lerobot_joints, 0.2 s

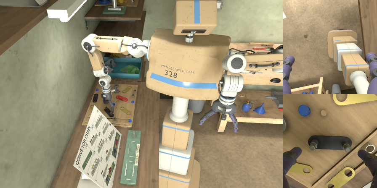R joints 40 93 -131 111 1 -19 35, 9 -516 73, 0 0 -100, 60 80 0, 104, tips 0 -60 146, 0 60 146. L joints 126 26 -103 107 -83 32 -101, 356 200 444, 0 0 -100, 0 -100 0, 126, tips 0 75 146, 0 -74 147. Torso joints 715. Base. Camera 1092 77 1160, -74 -23 -63, -29 96 0
{"right_j1.pos": 39.7, "right_j2.pos": 93.4, "right_j3.pos": -130.8, "right_j4.pos": 111.1, "right_j5.pos": 1.2, "right_j6.pos": -18.6, "right_j7.pos": 34.6, "right_grip.pos": 82, "right_thumb_x.pos": 0.0, "right_thumb_y.pos": -60.4, "right_thumb_z.pos": 146.1, "right_index_x.pos": 0.0, "right_index_y.pos": 59.8, "right_index_z.pos": 146.3, "left_j1.pos": 126.1, "left_j2.pos": 25.8, "left_j3.pos": -103.5, "left_j4.pos": 107.1, "left_j5.pos": -83.4, "left_j6.pos": 31.6, "left_j7.pos": -100.7, "left_grip.pos": 100, "left_thumb_x.pos": 0.0, "left_thumb_y.pos": 74.6, "left_thumb_z.pos": 146.0, "left_index_x.pos": 0.0, "left_index_y.pos": -74.1, "left_index_z.pos": 146.5, "t1.pos": 714.9, "forward.pos": 0.0, "left.pos": 0.0, "turn_left.pos": 0.0}

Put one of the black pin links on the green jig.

{"right_j1.pos": 38.2, "right_j2.pos": 88.7, "right_j3.pos": -132.0, "right_j4.pos": 107.0, "right_j5.pos": 4.1, "right_j6.pos": -18.1, "right_j7.pos": 37.0, "right_grip.pos": 82, "right_thumb_x.pos": 0.0, "right_thumb_y.pos": -60.3, "right_thumb_z.pos": 146.7, "right_index_x.pos": 0.0, "right_index_y.pos": 60.1, "right_index_z.pos": 146.3, "left_j1.pos": 126.1, "left_j2.pos": 25.7, "left_j3.pos": -103.5, "left_j4.pos": 107.1, "left_j5.pos": -83.4, "left_j6.pos": 31.6, "left_j7.pos": -100.7, "left_grip.pos": 100, "left_thumb_x.pos": 0.0, "left_thumb_y.pos": 74.6, "left_thumb_z.pos": 146.0, "left_index_x.pos": 0.0, "left_index_y.pos": -74.1, "left_index_z.pos": 146.5, "t1.pos": 714.9, "forward.pos": 0.0, "left.pos": 0.0, "turn_left.pos": 0.0}
